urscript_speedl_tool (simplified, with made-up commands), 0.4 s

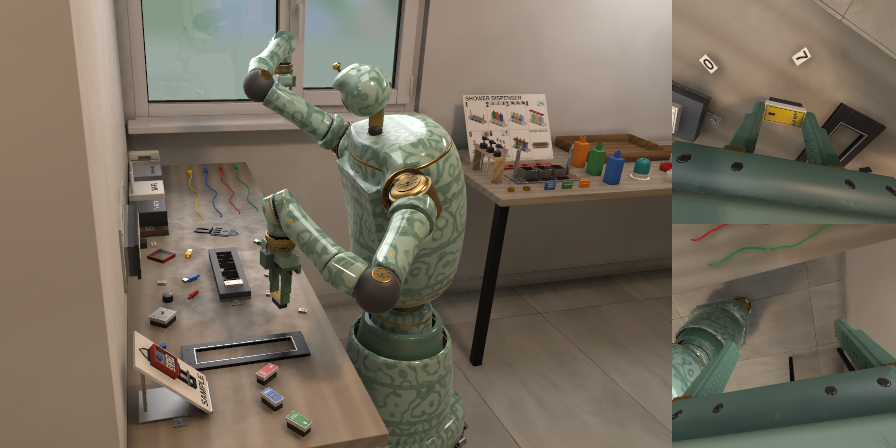R -160 493 2077, 0 100 0, -29 0 96, 110. L -93 725 1248, -1 100 0, 52 1 -85, 44. Base. Camera 789, 2 40 92, 100 -5 0

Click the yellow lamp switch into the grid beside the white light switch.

right: speedl(in_tool([0.000, 0.000, 0.000, 0.00, 0.00, 0.00]), a=5)
right: rq_move(0)
left: speedl(in_tool([-0.045, -0.174, -0.054, 0.00, 0.01, -1.37]), a=5)
left: rq_move(172)
set_base([0.000, 0.000, 0.000])
